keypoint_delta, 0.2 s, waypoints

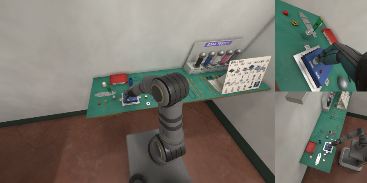R -81 626 445, 0 100 0, -50 0 86, 0, tips 12 45 102, 19 38 104, 4 34 100. Base. Camera 1469, 0 78 63, 100 0 0

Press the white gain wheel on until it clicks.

R499481501503501498498501506t503513493i498493497m500499500 B501500500
